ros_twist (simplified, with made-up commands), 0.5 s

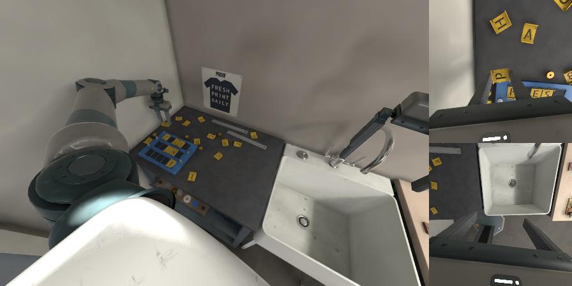R 504 -138 416, 0 0 -100, 0 -100 0, 128. L 495 789 69, 1 0 -100, 40 -92 0, 48. Base. Head 39 48. Camera 117 52 709, 52 42 -75, 63 -78 0

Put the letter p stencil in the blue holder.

right_twist: {linear: {x: 0.000, y: 0.000, z: 0.000}, angular: {x: 0.00, y: 0.00, z: 0.00}}
right_gripper: {position: 0.128}
left_twist: {linear: {x: -0.114, y: -0.061, z: 0.002}, angular: {x: 0.00, y: 0.00, z: -1.26}}
left_gripper: {position: 0.044}
cmd_vel: {linear: {x: 0.000, y: 0.000}, angular: {z: 0.000}}
head: {pan: 0.00, tilt: 0.00}
